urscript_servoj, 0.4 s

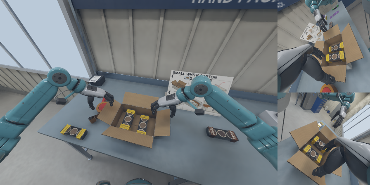R joints 49 42 -43 116 77 -79 -20, 409 -125 212, 1 0 -100, 25 97 1, 78, tips 15 0 124, 21 93 126, 4 94 126. L joints 47 45 -32 108 82 -84 -28, 444 196 234, 2 0 -100, -31 95 -1, 78, tips 15 0 125, 22 -93 125, 5 -93 125. Torso joints 406. Base. Head 0 42. Camera 122 0 619, 74 0 -67, 0 -100 0
servoj([0.8492, 0.7330, -0.7469, 2.0229, 1.3500, -1.3738, -0.3428]) # right
rq_move(48) # right
set_thumb([0.015, 0.000, 0.124]) # right
set_index([0.021, 0.093, 0.126]) # right
set_middle([0.004, 0.094, 0.126]) # right
servoj([0.8235, 0.7896, -0.5526, 1.8917, 1.4365, -1.4742, -0.4915]) # left
rq_move(48) # left
set_thumb([0.015, 0.000, 0.125]) # left
set_index([0.022, -0.093, 0.125]) # left
set_middle([0.005, -0.093, 0.125]) # left
set_torso([0.406])
set_base([0.000, 0.000, 0.0000])
set_head([0.0003, 0.7329])

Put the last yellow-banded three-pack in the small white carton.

servoj([0.8500, 0.7327, -0.7476, 2.0235, 1.3491, -1.3748, -0.3417]) # right
rq_move(47) # right
set_thumb([0.015, 0.001, 0.124]) # right
servoj([0.6359, 1.0216, -0.3901, 2.0041, 1.4346, -1.3526, -0.3156]) # left
set_thumb([0.016, 0.000, 0.125]) # left
set_base([0.000, 0.000, 0.0001])
